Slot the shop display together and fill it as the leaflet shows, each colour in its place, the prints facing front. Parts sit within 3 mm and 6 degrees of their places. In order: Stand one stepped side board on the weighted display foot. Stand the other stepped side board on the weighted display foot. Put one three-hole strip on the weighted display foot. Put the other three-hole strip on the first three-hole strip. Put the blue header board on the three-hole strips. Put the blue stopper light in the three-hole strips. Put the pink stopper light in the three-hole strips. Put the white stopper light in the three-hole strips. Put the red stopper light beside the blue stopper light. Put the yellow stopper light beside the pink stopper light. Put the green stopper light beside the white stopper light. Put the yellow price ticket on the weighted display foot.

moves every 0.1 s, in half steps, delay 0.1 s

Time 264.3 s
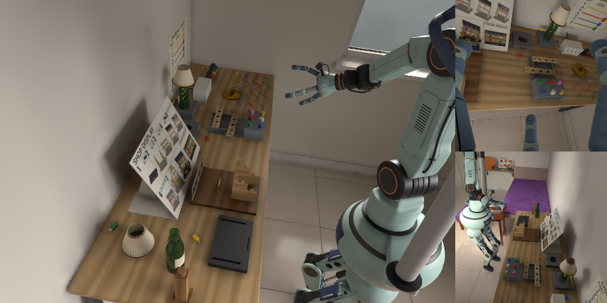C542 R574641508420546539549511587142t500418647i571541647m429541647e632560415

hold
B500499501
B500497503
B500493506
B501490510
B501487513
B501483516
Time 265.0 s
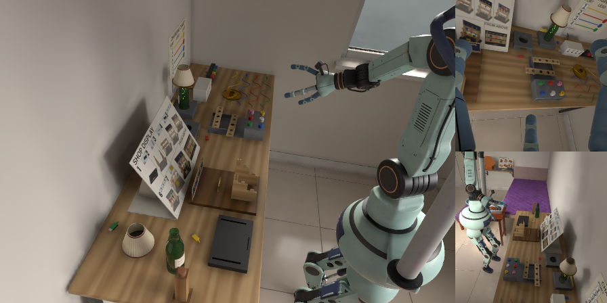C542 R573640509419546538547511588142t500418647i571541647m429541647e633560417

B502480519
B502477522
B502475525
B502473527
B503471529
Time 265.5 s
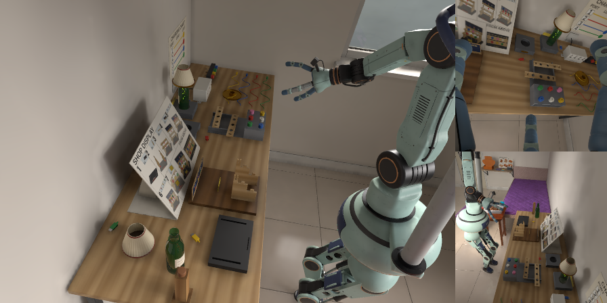C542 R570641515417546531540511591142t500418647i571541647m429541647e636560428

B503469530
B503467532
B503465534
B503463536
B504462537
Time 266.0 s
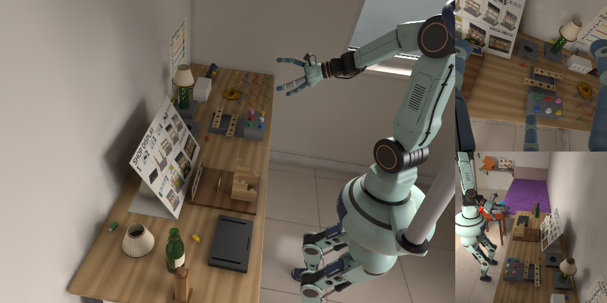C542 R563640522414546521529511595142t500418647i571541647m429541647e640560444

B504461538
B504461538
B504462538
B504462537
B503462536
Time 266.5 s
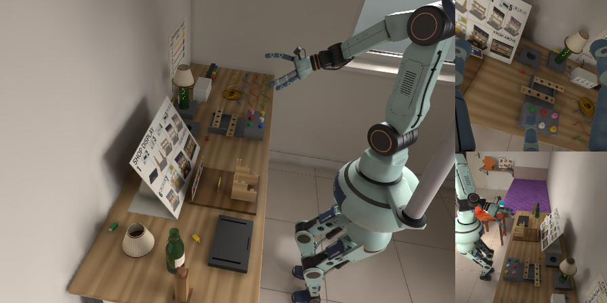C542 R554641531412546508515511598142t500418647i571541647m429541647e641560464

B503463536
B503465535
B503465535
B503467533
B503469530
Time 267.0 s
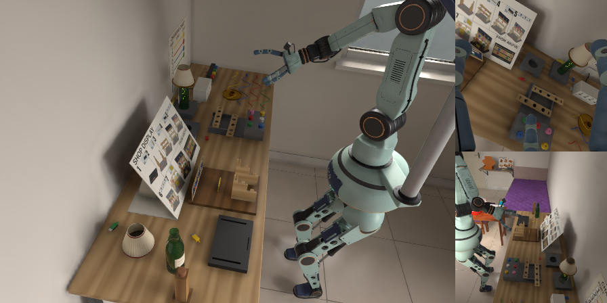C542 R545641538411546496501511599142t500418647i571541647m429541647e640560483

B503470529
B502473526
B502476524
B502478521
B502481518
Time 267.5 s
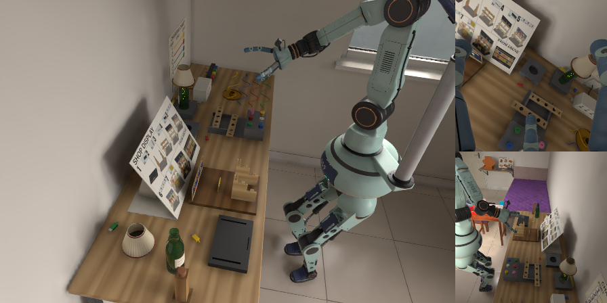C542 R537641542412546487491511599142t500418647i571541647m429541647e638560498

B501484516
B501488512
B501491509
B500494506
hold
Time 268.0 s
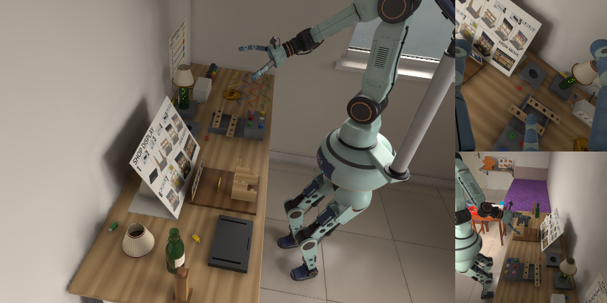C542 R533641544413546482485511598142t500418647i571541647m429541647e635560506

hold
hold
hold
hold
hold
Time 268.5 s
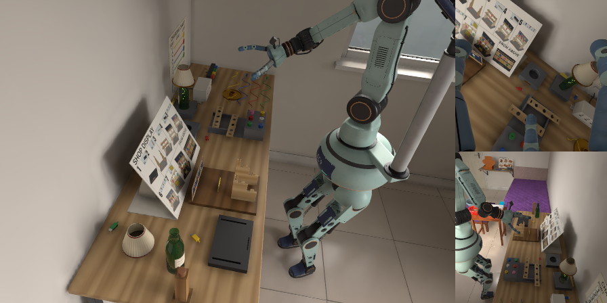C542 R533641544413546481485511598142t500418647i571541647m429541647e635560506

hold
R499512488498500495500t500503500i497498500m503498500
R498526472495500488500t500512500i490494500m510494500
R494546453490498484500i490494500m510494500
R492562438489494481500t500510499i491495499m509495499
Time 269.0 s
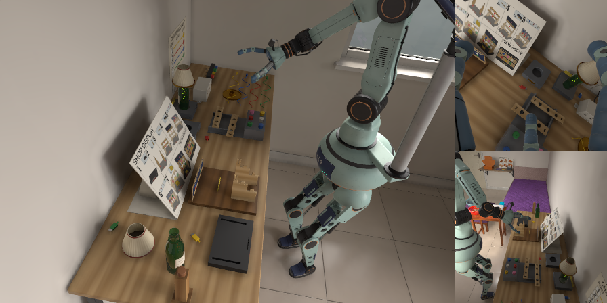C542 R532643541415549480485514598138t500423647i567538647m433538647e635560506

R491568431489492477500t500507499i491495499m509495499
R493572428490492475500t500505500i490495500m510495500
R493572428492492476500t500505500i489494500m511494500
R493572428492490476500t500506500i489494500m511494500
R492570429494490477500t500508500i490494500m510494500
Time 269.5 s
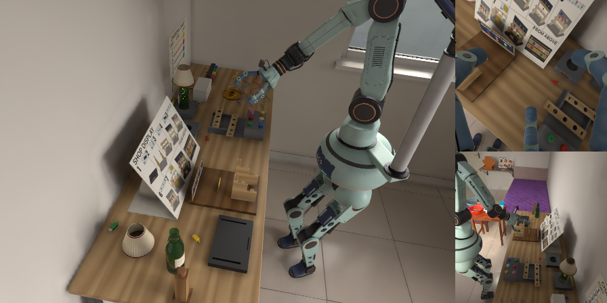C542 R530663522428563470484526595105t500436647i551530647m449530647e627561510

R492568429498492477500t500509500i490494500m510494500
R495564433500494478500t500509500i490494500m510494500
R498556437501496480500t500509500i490494500m510494500
R498544445503498484500t500508500i490494500m510494500
R501534452504500487500t500512500i490494500m510494500
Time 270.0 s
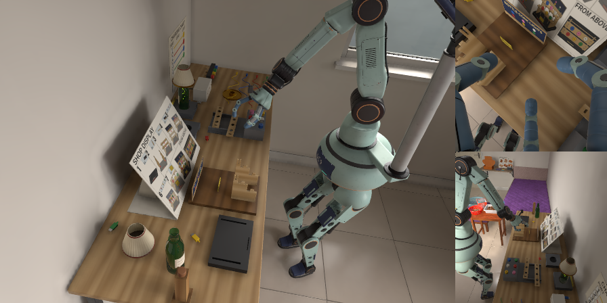C542 R529681503445576465484532593073t500449646i536521647m464521647e614565511

R505524458506504487500t500512500i490494500m510494500
R506516465509506491500t500512500i490494500m510494500
R509510469510506494500t500512500i496497500m504497500
R511508470510506494500t500512500i495497500m505497500
R509508469509508495500t500512500i496498500m504498500
